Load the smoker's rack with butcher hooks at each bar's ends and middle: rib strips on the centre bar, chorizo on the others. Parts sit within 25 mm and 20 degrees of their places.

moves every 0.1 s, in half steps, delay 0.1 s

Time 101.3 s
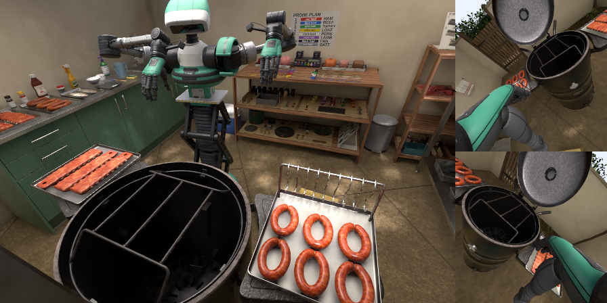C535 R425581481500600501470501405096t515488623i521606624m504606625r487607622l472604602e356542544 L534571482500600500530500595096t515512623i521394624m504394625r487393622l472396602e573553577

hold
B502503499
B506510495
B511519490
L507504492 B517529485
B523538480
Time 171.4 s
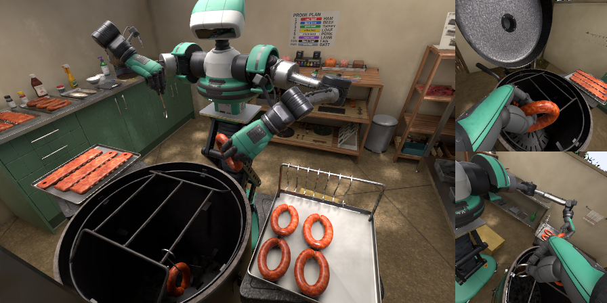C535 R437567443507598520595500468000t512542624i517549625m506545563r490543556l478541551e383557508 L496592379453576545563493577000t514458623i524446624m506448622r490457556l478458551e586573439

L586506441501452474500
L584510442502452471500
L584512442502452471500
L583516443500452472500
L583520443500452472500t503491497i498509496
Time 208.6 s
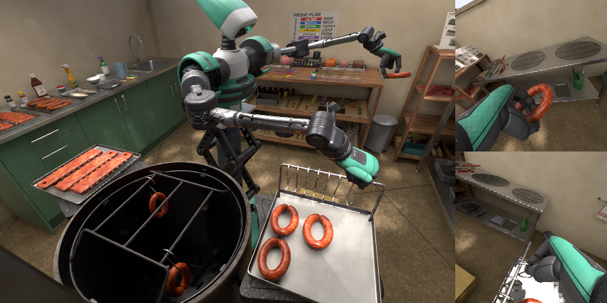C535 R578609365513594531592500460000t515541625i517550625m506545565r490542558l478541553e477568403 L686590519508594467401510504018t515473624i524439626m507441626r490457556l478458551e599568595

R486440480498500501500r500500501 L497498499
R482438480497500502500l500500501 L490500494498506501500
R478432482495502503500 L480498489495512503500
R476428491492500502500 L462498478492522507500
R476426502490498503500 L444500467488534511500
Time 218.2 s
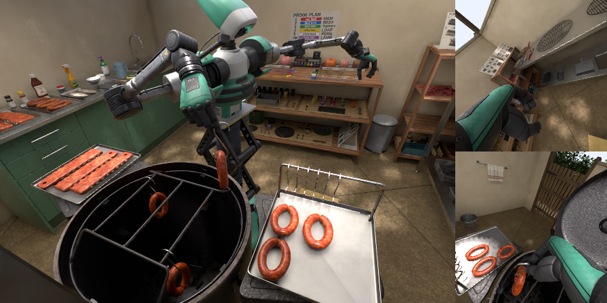C535 R486570373530595498495500400000t513543624i517551625m506546563r490543556l478542551e407569429 L668595538513598514402515485031t515476625i524430625m507430626r490460566l478461560e595567602

R392508465500568496500e482510529
R393508479498562497500e481510534
R403512489499552498500
R417518492499544498500
R437534495500534500500
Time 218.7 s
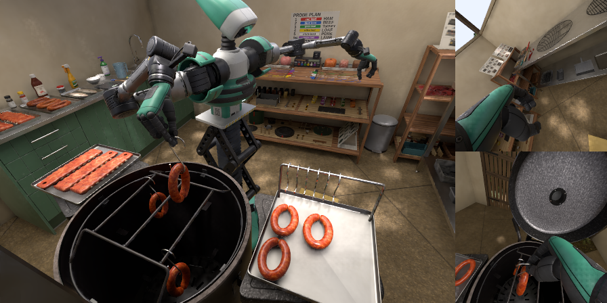C535 R457573365528594480440500420000t512543624i517551625m506546563r490543556l478542551e400572439 L667595538513598514402515485031t515476625i524430625m507430626r490460566l478461560e595567602

R456548495500524500500
R472570495500514500500
R485590497500508500500e483516542
R493606500e486514540
R498614501500502500500e487508538
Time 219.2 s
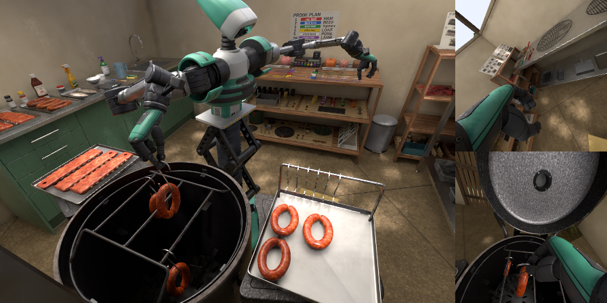C535 R450590364525594476430500428000t512543624i517551625m506546563r490543556l478542551e397574448 L668595538513598514402515485031t515476625i524430625m507430626r490460566l478461560e595567602

R501616502e493504527
R501614502
R503594501
R502576499
R502550499
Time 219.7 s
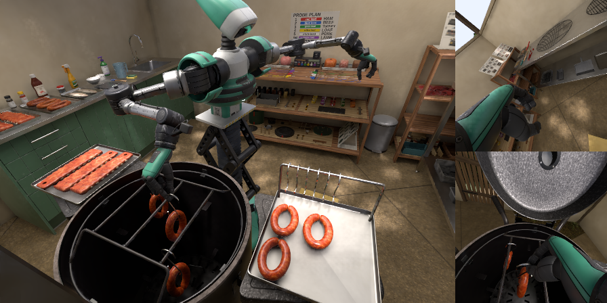C535 R450618364525594476430500429000t512543624i517551625m506546563r490543556l478542551e395576454 L668595538513598514402515485031t515476625i524430625m507430626r490460566l478461560e595567602

R502530499
R503512501
hold
hold
hold
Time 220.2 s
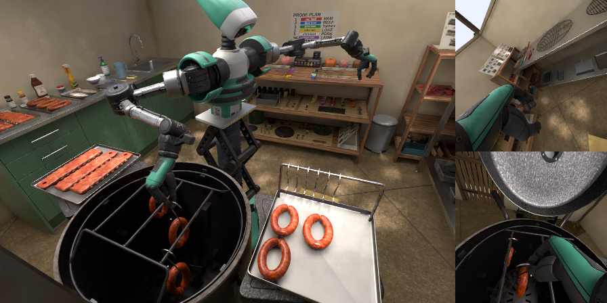C535 R450624364525594476430500429000t512543624i517551625m506546563r490543556l478542551e395575454 L668595538513598514402515485031t515476625i524430625m507430626r490460566l478461560e595567602

hold
hold
R502498499
hold
hold
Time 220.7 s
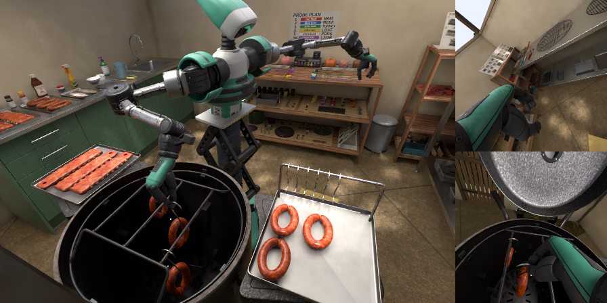C535 R451624364525594476430500429000t512543624i517551625m506546563r490543556l478542551e395575454 L668595538513598514402515485031t515476625i524430625m507430626r490460566l478461560e595567602

hold
hold
R502506499500498500500
R507512496
R514518492500496500500
